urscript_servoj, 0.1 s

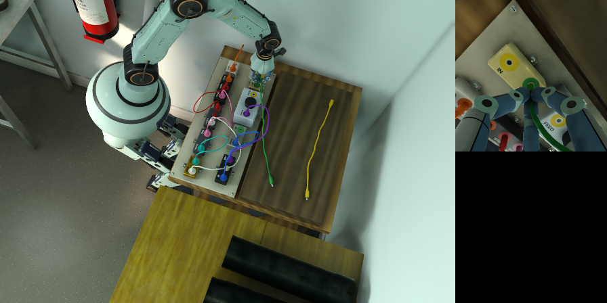R joints -27 10 114 -7 45 101, 362 186 870, 1 1 -100, 33 -94 -1, 3, tips 0 -11 148, 8 4 148, -8 4 148. Torso joints 156. Base. Camera 440 -784 2196, -7 43 -90, 95 31 8
servoj([-0.4640, 0.1826, 1.9956, -0.1154, 0.7794, 1.7694])
rq_move(250)
set_thumb([0.000, -0.011, 0.148])
set_index([0.008, 0.004, 0.148])
set_middle([-0.008, 0.004, 0.148])
set_torso([0.156])
set_base([0.000, 0.000, 0.0000])

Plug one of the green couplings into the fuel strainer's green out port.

servoj([-0.4638, 0.1978, 2.0031, -0.1173, 0.7597, 1.7723])
rq_move(255)
set_thumb([0.000, -0.008, 0.146])
set_index([0.004, 0.002, 0.146])
set_middle([-0.004, 0.003, 0.145])
set_base([0.000, 0.000, -0.0001])
